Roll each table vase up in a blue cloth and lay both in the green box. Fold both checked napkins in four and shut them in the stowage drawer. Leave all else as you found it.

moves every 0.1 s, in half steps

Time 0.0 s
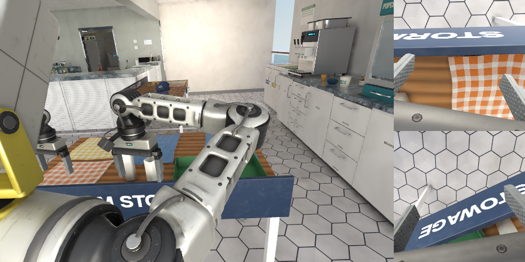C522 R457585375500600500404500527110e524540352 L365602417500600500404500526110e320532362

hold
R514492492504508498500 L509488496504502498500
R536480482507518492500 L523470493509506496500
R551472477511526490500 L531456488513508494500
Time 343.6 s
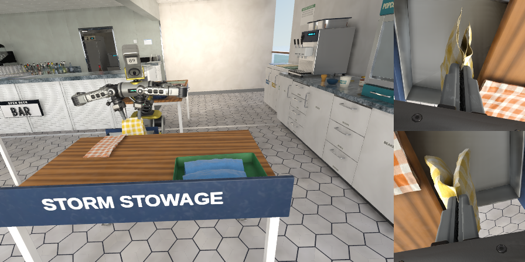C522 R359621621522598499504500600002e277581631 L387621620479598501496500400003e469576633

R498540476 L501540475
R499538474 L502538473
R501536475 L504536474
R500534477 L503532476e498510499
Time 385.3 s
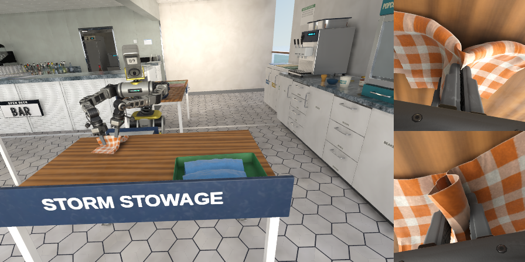C522 R342642563516599499503500600020e294587625 L363629562471596501496500400002e421581619

R496494502500496500500
R490492501500492500503
R484492500500488500500
R477496500500486500500
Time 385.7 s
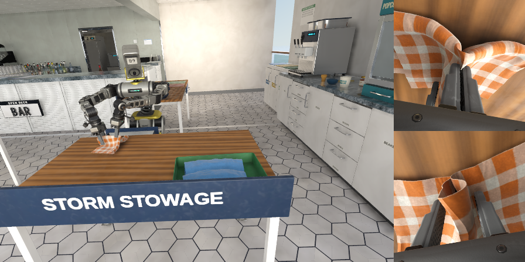C522 R339640564516599500496500600039e293586625 L363629562471596501496500400002e421581619

R477502500500484500500
R481508500500488500500e492496502
R488514500
R494514499500498500500
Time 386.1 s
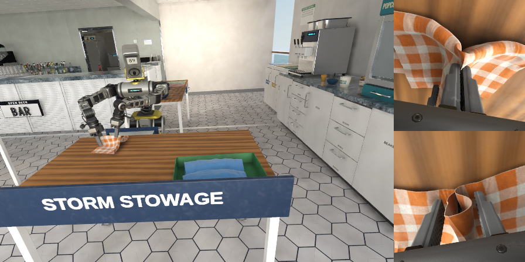C522 R335642564516599502489500599039e291586625 L363629562471596501496500400002e421581619

R498514499
R500510500
R500510500
hold
hold
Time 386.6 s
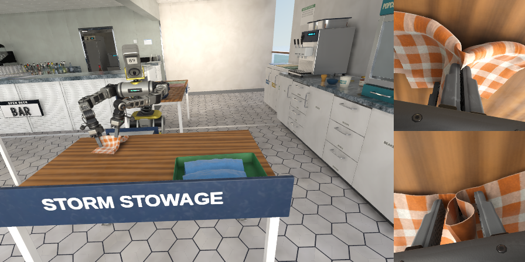C522 R335644564516599502489500599039e291587625 L363629562471596501496500400002e421581619

R500506500
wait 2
R501506503500502500506
R500506507500504500512
R499506509500504500500
R499506509502504501508
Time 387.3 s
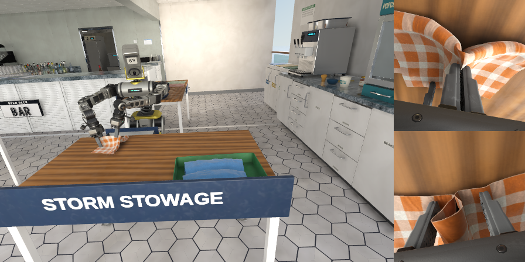C522 R335644564516599501491501600051e290587626 L363629562471596501496500400002e421581619

R501506510502504501500
R501506510500504500507
R501506510
R499506509500502500507
